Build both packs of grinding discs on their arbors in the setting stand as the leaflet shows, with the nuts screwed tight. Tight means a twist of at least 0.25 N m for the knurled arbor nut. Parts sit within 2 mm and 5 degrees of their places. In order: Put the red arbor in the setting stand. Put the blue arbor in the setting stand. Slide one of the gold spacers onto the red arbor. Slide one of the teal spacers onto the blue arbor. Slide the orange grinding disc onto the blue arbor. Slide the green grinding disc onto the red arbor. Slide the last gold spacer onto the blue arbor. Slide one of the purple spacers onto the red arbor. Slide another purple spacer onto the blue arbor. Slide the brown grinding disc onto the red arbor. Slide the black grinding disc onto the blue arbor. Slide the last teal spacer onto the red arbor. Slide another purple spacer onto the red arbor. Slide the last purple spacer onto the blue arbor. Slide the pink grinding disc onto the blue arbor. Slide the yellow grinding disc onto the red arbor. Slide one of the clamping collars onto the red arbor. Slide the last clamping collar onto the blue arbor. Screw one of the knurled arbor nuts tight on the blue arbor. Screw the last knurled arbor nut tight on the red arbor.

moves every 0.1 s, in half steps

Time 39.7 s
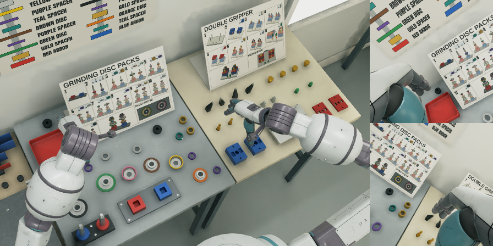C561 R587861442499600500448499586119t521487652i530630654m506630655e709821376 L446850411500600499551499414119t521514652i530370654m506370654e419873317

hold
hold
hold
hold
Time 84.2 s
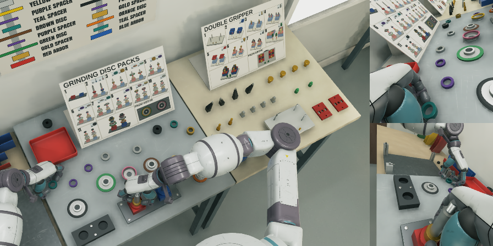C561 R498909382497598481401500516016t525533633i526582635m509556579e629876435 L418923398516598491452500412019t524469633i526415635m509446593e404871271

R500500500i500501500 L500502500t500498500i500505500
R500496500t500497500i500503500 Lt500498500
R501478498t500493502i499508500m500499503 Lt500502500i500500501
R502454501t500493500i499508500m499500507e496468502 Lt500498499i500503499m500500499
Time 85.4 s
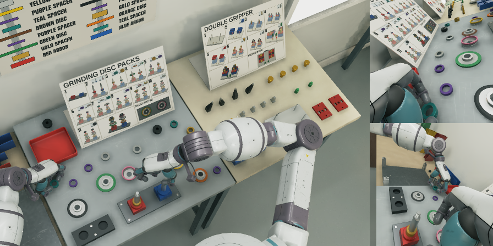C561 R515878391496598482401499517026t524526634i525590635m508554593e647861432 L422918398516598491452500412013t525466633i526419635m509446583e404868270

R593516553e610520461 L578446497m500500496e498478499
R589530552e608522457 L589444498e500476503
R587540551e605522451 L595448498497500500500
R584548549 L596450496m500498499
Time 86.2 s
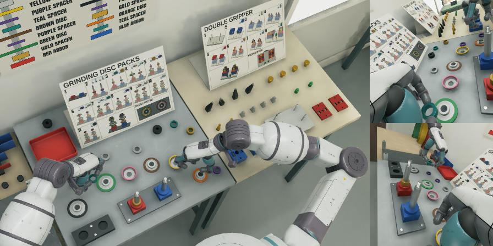C561 R549894411496598482401499517026t524526634i525590635m508554593e689870411 L457898397515598490452499412014t525466633i526419635m509444579e404859274

R553578530 L601458497
R539576522 L601460497498500499500
R523560513 L601460497e512466546
R511544506 L601462497e513460544
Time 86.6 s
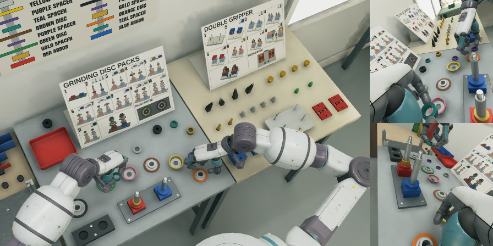C561 R559911417496598482401499517026t524526634i525590635m508554593e698872403 L481889396515598489452498412014t525466633i526419635m509444579e406853282

R503524500 L602464496500502500500
R500508500 L603466494
L605468495498500499500
L603472497e524460559
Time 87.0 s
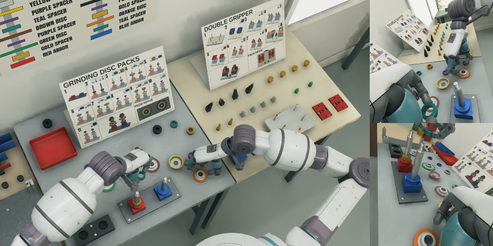C561 R559914417497598482401500517026t524526634i525590635m508554593e698872402 L502881396515598489451497413014t525466633i526419635m509444579e410846293

L595480498e527460556
L583490496500500500500
L559504497
L535510498500500500500
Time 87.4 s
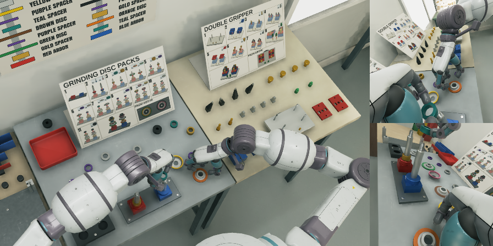C561 R560914417497598482401500517026t524526634i525590635m508554593e698873402 L519879395514598488452496413014t525466633i526419635m509444579e414839304

L514512499
hold
hold
hold
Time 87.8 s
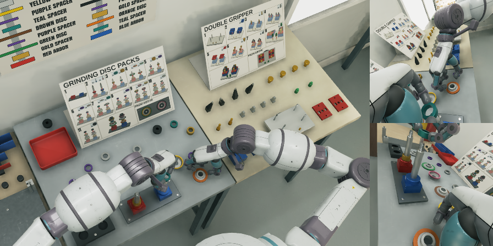C561 R559914417497598482401500517026t524526634i525590635m508554593e698873402 L522881395514598488452496413014t525466633i526419635m509444579e415840305

R500518500 L499510502501500498500
R501534498e507498495 L499520502
R501538498 L499528502501500498500
R500528500 L500528500
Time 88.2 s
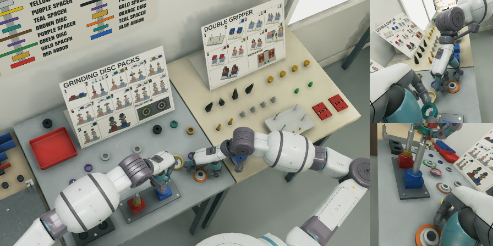C561 R560919417497598482401500517026t524526634i525590635m508554593e699873402 L522884395515598488452497413014t525466633i526419635m509444579e414842305

R500522500 L500530500
R499514502 L500530500e498506499
L500540500
R500506500t499500500 L500552500
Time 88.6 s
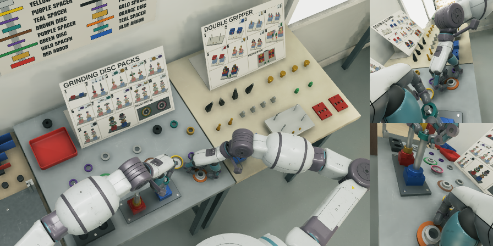C561 R560922417497598482401500517026t525526633i525590635m508554593e698874402 L522889395515598489452497413014t525466633i526419635m509444579e414844305

L499572502
Rt499500500i500500501 L499582502e496540505
L500572500502500501500e497530503
R500506500500500500500 L500552500e497520500
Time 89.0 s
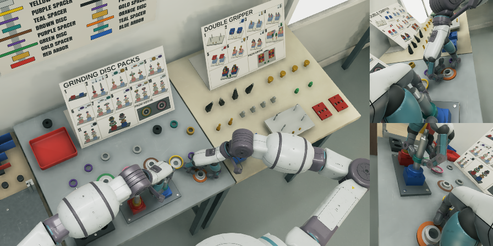C561 R559922417496598482401499517026t524526633i525590635m508554593e699873402 L522906395515598489452497413013t525466633i526419635m509444579e413852306

L500530500
L500516500
Rt499500501
hold
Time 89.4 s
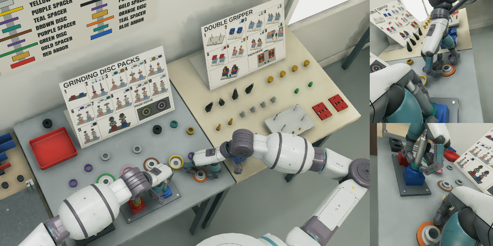C561 R559922417496598483401499517025t524526633i525590635m508554593e699873402 L522909395515598489452497412013t525466633i526419635m509444579e413853306

hold
L499500502
hold
hold
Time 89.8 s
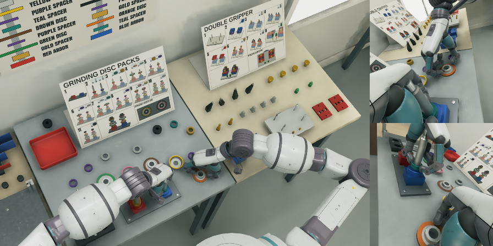C561 R560922417496598483401499517025t524527633i525590635m508554593e699873402 L521909395514598489452497412013t525466633i526419635m509444579e413853306

Ri499501501
L499500502500500500500
hold
Rt500499501
hold
R500506500t500502501i500499501 L500502500t500494498i501508497
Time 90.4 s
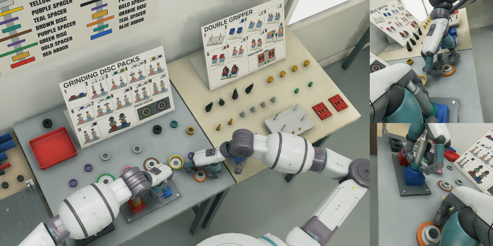C561 R559922417496598483401499517025t524527633i525590635m508554593e699873402 L521909395515598488452497412013t525466633i526419635m509444579e413853306

R501502498t500505500i500495500 Lt500498499i500503499
R503500497500498500500 L500504500t500501500i500499500
Ri501495500
R501498498t500502500i500495500 Lt499501500
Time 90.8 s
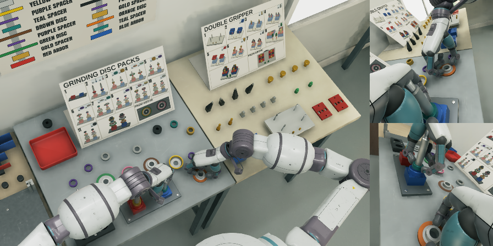C561 R560922417496598483401499516018t524531633i525584635m508554593e699873401 L521909395515598488452497412016t525467633i526417635m509444579e413853306

R500498500i501495500 L500500500t500501500i500499500
Rt500502500i501495500 L499496502t500504501i500497500
Rt500503500i500498500 L494484511t500508500i499492499m500501505
Rt500502499i500498499 L484472523t499507500m500502509
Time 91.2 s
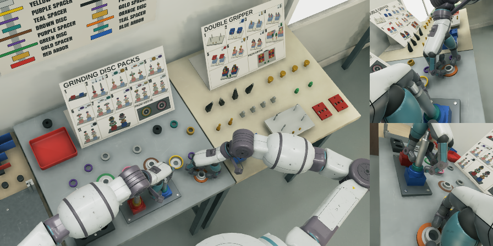C561 R560921417496598483401499516014t524533634i526581635m508554593e699873401 L521907397515598489452497412024t525473633i526412635m509445582e413853306

Rt501507497i501493496m500500496 L463470542t499503500i499496500m500502509
Rt501511495i502488494 L444476555501500498500m500500507e498500496
Rt501512496i502488495m500500496 L428486560m500499505e496504492
Rt501513496i502486495m500500496 L417494554e493512486
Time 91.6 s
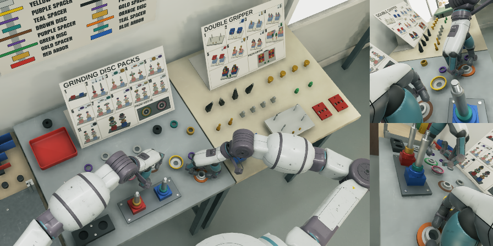C561 R560921417496598483401499516013t525534633i526580635m508555588e699873401 L508903408515598489452498413026t524474634i525410635m509446591e412853306

R500496500m500500496 L409500542m500500502e489518478
R500490500500502500500m500500496 L402506528e485520467
R498478499t501513495m500500496 L397512512503500500500e483520455
R495464496498500499500 L399516494e480524445
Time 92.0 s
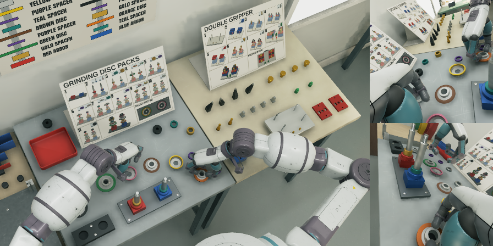C561 R560918417496598483401499517013t525534633i526579636m508555583e699873401 L488904412516598490451499413026t524474634i525410635m509446593e410857299

R488444493500496497500i503486493m500500496 L403520480e480522437
R478426489500496497500 L409526469e482520436
R464416484500494497500 L424532466
R453414475498494496500m500501498 L441536467
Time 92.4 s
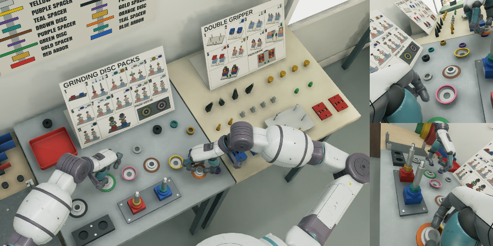C561 R554903414498598483401501513012t525534634i527579636m508555580e693871406 L471910406516598491452500413026t524474634i525410635m509446593e406862286

R444416470499492494500 L464534478
R437422466499492494500 L482526488500500500500
R434428464499492494500e408478562 L495516496
R430432463499492494500e402472559
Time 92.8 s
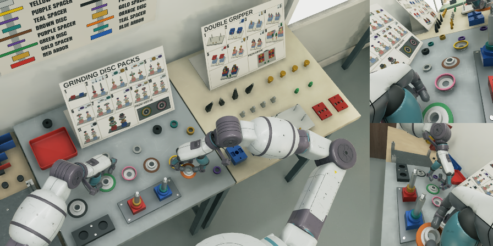C561 R542887406503598482400505508013t525534634i527579636m508556578e677868419 L467915404516598491452500413026t524474634i525410635m509446593e405865281

R426436460499492494500e399466554 L501500498
R425444459498492496500
R429460460498492496500
R440480466498492496500
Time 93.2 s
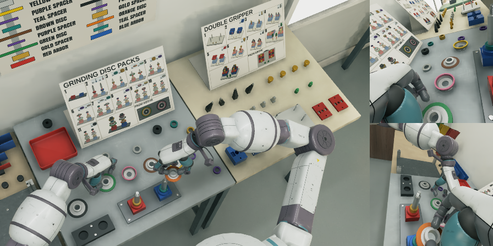C561 R527877398508598482400508502013t525534634i527579636m508556578e655862429 L467915403516598491452500413026t524474634i525410635m509446593e405865281

R461502478500494497500
R480514489501496498500
R495512496
R500504500
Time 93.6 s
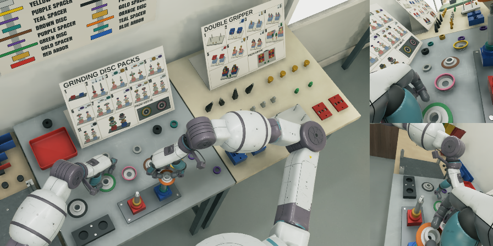C561 R523878396510598482400510499013t525534634i527579636m508556578e648862432 L467914403516598491452500413026t524474634i525410635m509446593e405865281

hold
hold
R494502501499500504500 L499516502
R493506502500500510500 L499530502
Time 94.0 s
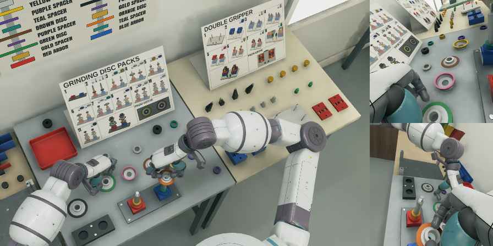C561 R522879396508598482400508499013t525534634i527579636m508556578e648862431 L467916403516598491452500413026t524474634i525410635m509446593e405865281

R496512502 L500536500e500508503
R499516502e510504498 L500530500
R498522499 L500520500
R498526499 L500512500
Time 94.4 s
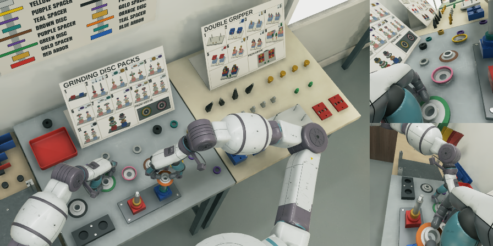C561 R522882396505598482400505499013t525534634i527579636m508556578e650864431 L467922403516598491452500413026t524474634i525410635m509446593e405867281

R501530498 L500506500
R502530501
R502538501
R499548502 Lt500499500
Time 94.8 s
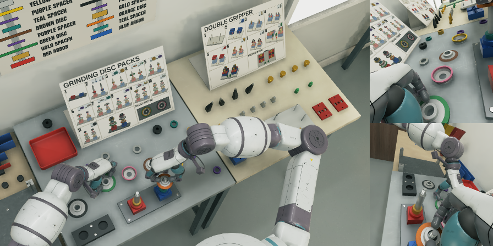C561 R522890396506598482400505499013t525534634i527579636m508556578e651868431 L467922403516598491452500413026t524474633i525410635m509446593e405867281

R499560502
R500566500e515524494
R500560500
R499544502
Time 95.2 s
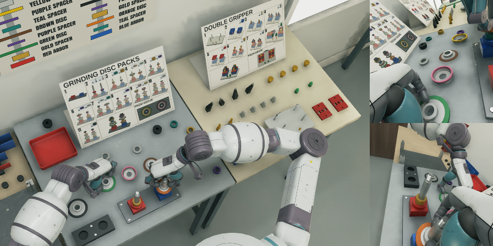C561 R522902396506598482400505499013t525534634i527579636m508556578e653873430 L467922403516598491452500412025t524473633i525410635m509446593e405867281

R500526500
R500512500
R499504502
hold
Lt500501500
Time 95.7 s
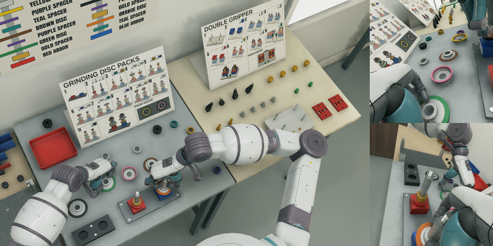C561 R522904396505598482400505499013t525534634i527579636m508556578e654875429 L467922403516598491452500412025t524473633i525410635m509446593e405867281

hold
R499500502
hold
hold
hold
Li499499501
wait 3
Rt501513495i501488494 Li500500501
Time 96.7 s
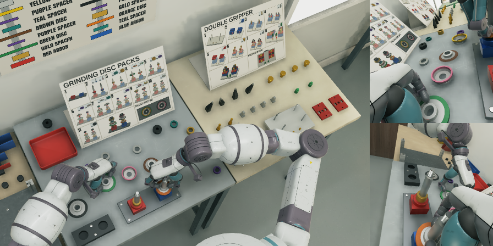C561 R522904396505598482400505499013t525534634i527579636m508556578e654875429 L467922403516598491452500413026t524474633i525410635m509446593e405867281

R500502500t501506497i501494497 L500502500500498500500t500496500i500504500
R500504500t500499500i501500500 Lt500495500i501505500
Ri501501500 Li501505500
R498502499i500501500 Lt500497500i501505500
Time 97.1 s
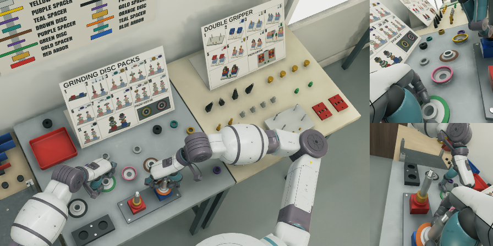C561 R522904396505598482400505499013t525534633i527579636m508556578e654875429 L467922403516598491452500412020t524470633i525414635m509446593e405867281

R498500499t500498500 Li500505500
R500496503t500498500i500502500 Lt500498500i500505500
R504484511500502500500t500494501i499506500m500500502 Lt500497500i500499500
R511472525500506500500t499492501i498509499m500499507 Lt500497500
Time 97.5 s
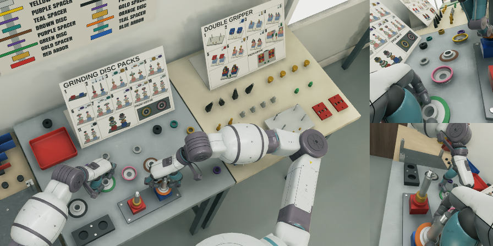C561 R522903397505598482400505500018t525530634i527583636m508556579e654874429 L467922403516598491452500412015t524467633i526419635m509446593e405867281

R521472551500508503500t499495500 Lt500497499i501505498m500500499
R530480574500508503500t499499499m500500507 Lt501493497i502511496m500500496
R539492589500508503500m500500507 Lt501489495i502515494
R541498595500510503500m500500507e549496478 Li502512495m500500496
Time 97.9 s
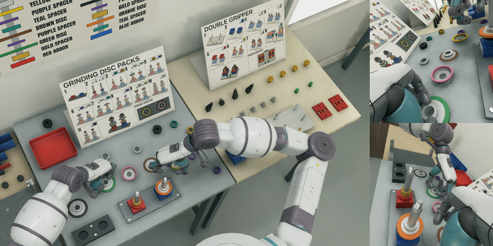C561 R528899410503598482400504506026t524526634i525590635m508555588e662873426 L467922403516598491452500412013t525466632i526420634m509446589e405867281

R539504597500510503500e546496478 L500498500t501487496i502513495m500500496
R539506597502510501500m500500502 L500492500500502500500m500500496
R541512595500508500500 L500478500m500500496
R541514595502508501500 L502464501t501487495m500500496
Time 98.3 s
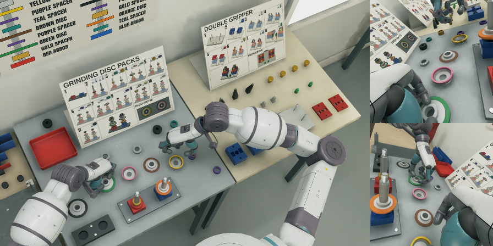C561 R536900431500598482401502512026t524526633i525590635m508555592e670874422 L467921403516598491452500413012t525466633i526420635m509446585e405867281

R541518595502510501500 L505442497499500502500
R539520594502510501500e520502488 L511424493497500500500m500500496e500464503
R538524593502510501500e515500491 L519408487497500500500
R537528590503510503500 L526406480496500502500
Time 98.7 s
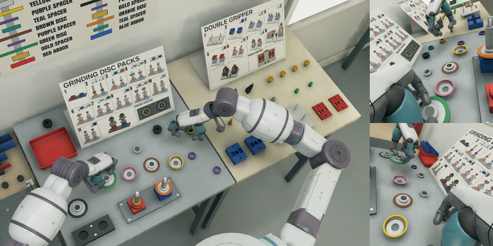C561 R543903448498598482402501518026t524526633i525590635m508555593e675875420 L468908402516598490452499412012t525466633i526420635m509445580e405860281

R535534578502508501500 L538408472496500502500m500499499
R528536564502508501500 L546414466496500502500
R517534540502506501500 L554420459496500502500e504456498
R508528519502504501500 L561428454495500503500e506454499
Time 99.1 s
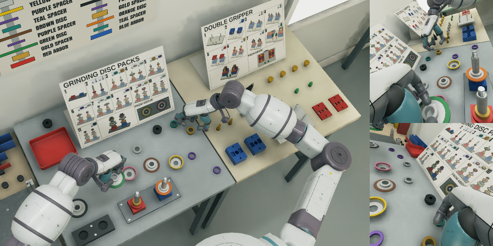C561 R549910464496598482403500524026t524526633i525590635m508555593e676877419 L477890396514598488452496412013t525466633i526420635m509445579e406852281

R503518505 L566438451493500502500e506458502
L567450449493500502500e506464502
L563466451493500502500e504470501
L556486458e506478505
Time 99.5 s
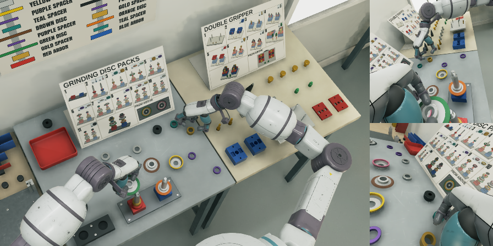C561 R550914465495598483403500525026t524526633i525590635m508555593e677878418 L492877385512598484452491413013t525466633i526420635m509445579e407844281

L537502474496502502500
L519516487
L507516495
L501508498498500499500
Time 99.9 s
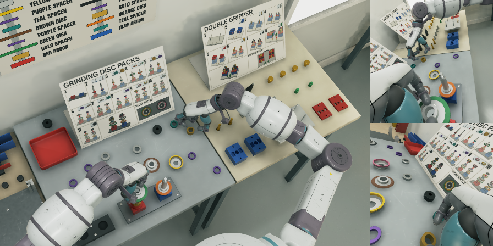C561 R550914465495598483403499525026t524526633i525590635m508555593e677878418 L497879381510598482452489413013t525466633i526420635m509445579e408843282

hold
hold
R500520500 L500510503508500494500
R500540500 L500522503515500491500
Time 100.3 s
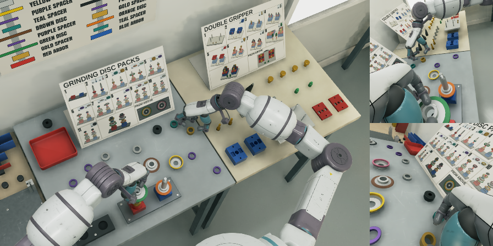C561 R550915465495598483403499525026t524526633i525590635m508555593e677878418 L498880381512598484451491413013t525466633i526420635m509445579e407844281

R500544500 L499530502512500492500
R500532500 L500528500505500497500
R500520500 L500528500
R501514498500502500500 L503530500
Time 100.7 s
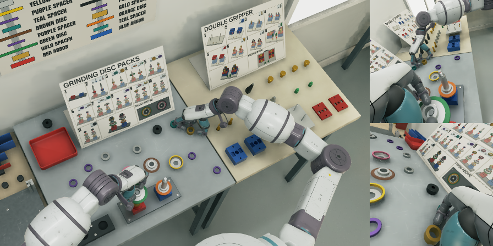C561 R550921465495598483403499525026t524526633i525590635m508555593e677881418 L497885381515598489451498413013t525466633i526420635m509445579e406849278

L500536500e498510496
R500502500 L498542499e498508496
L500554500
L500562500
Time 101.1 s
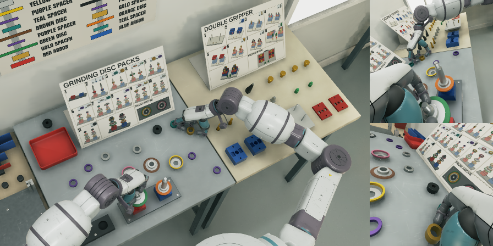C561 R550923465495598483403499526026t524526633i525590635m508555593e677881417 L498895381515598489452498413013t525466633i526420635m509445579e405852277

L500554500
L500538500
L500524500
L500512500
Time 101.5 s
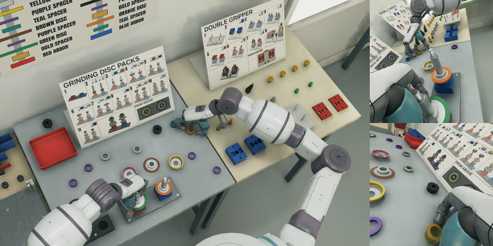C561 R550923465495598483403499526026t524526633i525590635m508555593e677881417 L498904381515598489452497413013t525466633i526420635m509445579e405856277

L500504500
hold
hold
R500502500500498500500t500504500i500497500 Lt500493497i501507497
R500504500t500505500i500495500 Lt500500501i500501500
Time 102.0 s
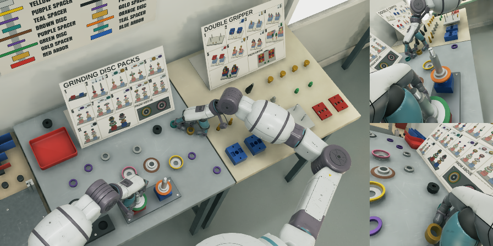C561 R550923465495598483403499525023t524528633i525588635m508555593e677881417 L498904381515598489452498413013t525466633i526420635m509445579e405857277

R500504500500498500500 Lt500501500i500499500
Rt500503500i500496500 L500500500
Ri500496500 Lt500501500i500499500
Rt500502500i501496500 L499494502t500502500i500499500
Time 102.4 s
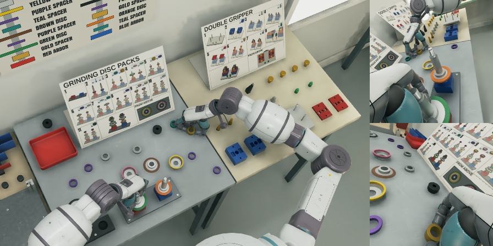C561 R550923465495598483403500525017t524532633i526583635m508555593e677881418 L498904381515598489452498413015t525467634i526418636m509445579e405857277

Rt500502500i501496500 L488482505500498500500t500506501i499495499m500500501
Rt500499500i500500501 L474472510500496500500t500509501i499491499m500501506
R500500500t500502499i500498499m500500499 L448476517500494500500t500505500i499493500m500500507e498488477
R498494499500502500500t500505499i500495498m500499496e503492500 L422484526500492500500t500501499m500500507
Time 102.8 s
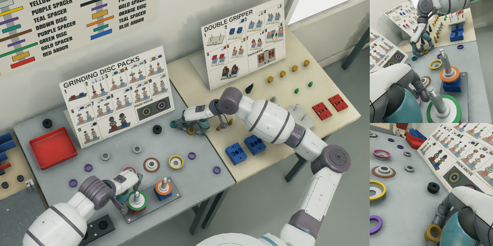C561 R550923465495598483403499525016t524532633i526581635m508555592e677881418 L492900383515598490454498411027t524475634i525411635m509445584e405855275

R497480495500500500500t501507498i501493497e502486501 L405494531501492498500m500500507
R493462484500498500500m500500496 L401504532501494498500m500501506
R484448463500494500500t501506498i501493498m500500496 L398514533502494501500m500500505
R476436444500492500500t500504499i500496499m500500496 L400516534502492501500
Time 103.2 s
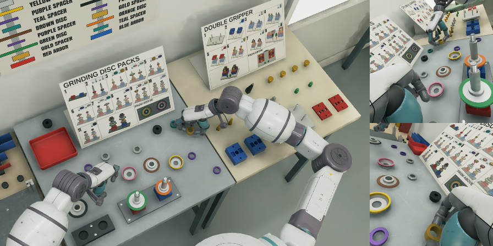C561 R547914460495598483403499522013t525534633i526581635m508554586e677878418 L469900391517598491459499409026t524474633i525410635m509446592e404858269

R470430426500492500500t500502500m500500496 L401520532502492501500m500500501
R468430416500492500500t500503499m500500496 L399524531502492501500e499510494
R464432411498490499500t500504499i501494498m500500496 L402530531500494500500e500508503
R464436408497490500500t500505498i501493498m500500497 L405534531500494500500
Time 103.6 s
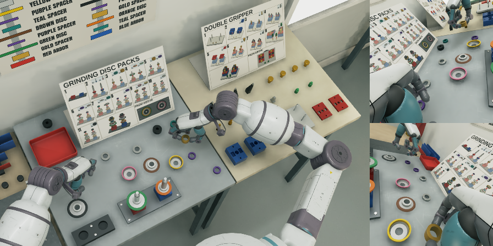C561 R542902445496599484402499517013t524534633i526581635m509554582e675875420 L451905396518598492463499407026t524474633i525410635m509446593e404860268

R462438407497492500500t500506498i501493497m500501497 L419542526502492501500
R461442406497492500500t501507498i502492497e473476517 L435544522
R461442406500490500500m500502499 L459538513500496503500
R461444403500490500500i501492497 L479530506500496503500
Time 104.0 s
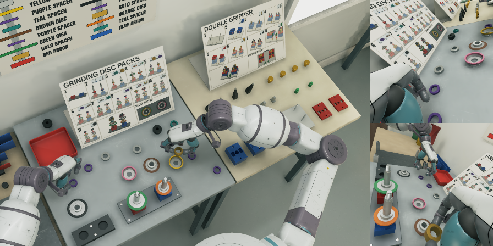C561 R533888423498599483401499510014t524534633i527580635m509556579e669870423 L437914401518598493467499406026t524474633i525410635m509446593e404864270

R462448401497490500500 L495516503
R461452403497490500500
R462462407497490500500e448478522 L500500500
R465474417500490500500e455480520
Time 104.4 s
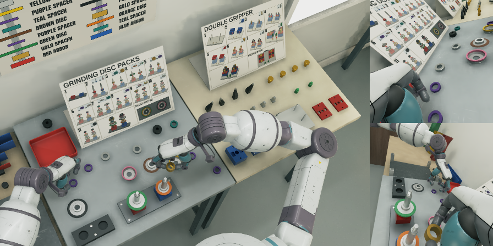C561 R525879403499598483400499503014t524534633i526580635m509556579e659866428 L436915401517598493468499405026t524474633i525410635m509446593e404865269

R476496441500492500500e469494513
R487512466497494500500e482504506
R496512486i501493497
Rt501504498i501495498m500500499
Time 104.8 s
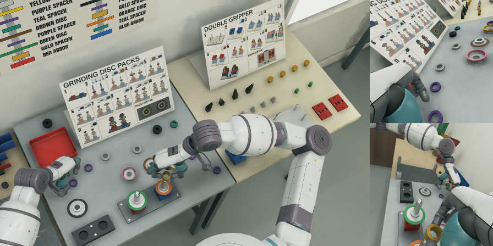C561 R523880396499598482400499500014t524534633i526580635m509556579e654865430 L436915401517598494468499405026t524474633i525410635m509446593e404865269

Rt501502499i501497499
Rm500499500
R500502500 L500504500
R497510500t500502499 L500518500
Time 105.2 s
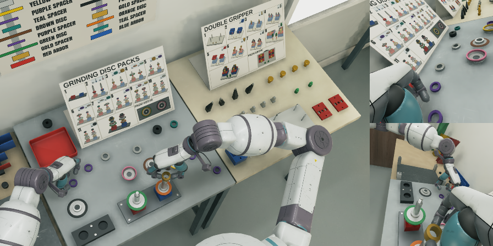C561 R523880396499598482400499500014t525534633i526581635m509555579e654865429 L436916401517598494468499405026t524474633i525410635m509446593e404865269

R497520500501500498500 L500532500e500506497
R497526500 L500538500e500506497
R497526500 L500530500501500498500
R500528500 L501522498
